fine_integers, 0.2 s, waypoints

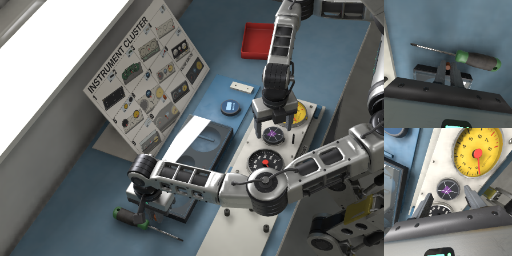R 335 98 60, 0 0 -100, -83 -56 0, 76. L 561 426 16, 0 0 -100, 99 -10 0, 12. Base. Camera 135 1038 1245, 27 -57 -77, -94 -34 -8
33537,9791,5969,27749,-14700,54,7600,56109,42575,1576,23297,21047,-28,1229,0,0,0

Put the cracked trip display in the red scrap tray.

33518,9793,4417,27767,-14704,57,7600,56102,42577,1582,23297,21046,-28,804,-20,1,0
